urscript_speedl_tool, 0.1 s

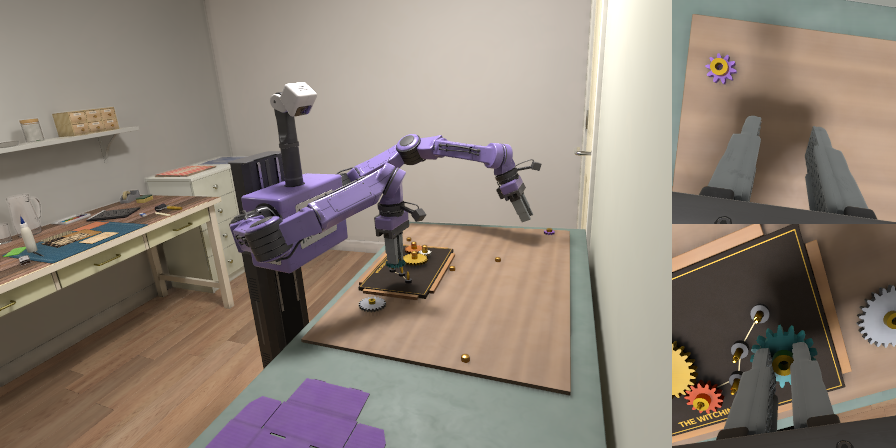R 108 458 1078, 0 100 0, -59 0 -81, 17. L 555 463 1321, 36 91 -21, -51 0 -86, 38. Base. Camera 1356, -3 31 95, 99 11 0

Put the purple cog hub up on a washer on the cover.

speedl(in_tool([-0.104, -0.139, 0.036, 0.00, 0.00, 0.00]), a=5) # right
rq_move(255) # right
speedl(in_tool([0.079, -0.165, 0.137, -0.05, 0.24, -0.08]), a=5) # left
rq_move(153) # left
set_base([0.000, 0.000, 0.00])
